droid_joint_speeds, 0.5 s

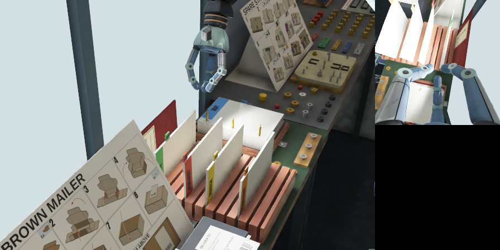R joints -10 35 82 35 70 -4, 497 229 222, -23 53 -82, 97 3 -26, 19, tips 0 -18 146, 15 9 146, -15 9 146. Torso joints 289. Base. Camera -257 1131 894, 55 -62 -56, -74 -67 0

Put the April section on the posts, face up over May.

[-0.45, 0.00, -0.03, -0.40, -0.40, 0.09, 0.86, 0.000, 0.000, 0.000, 0.000, 0.000, 0.000, 0.000, 0.000, 0.000, 0.000, 0.000, 0.000, 0.000]
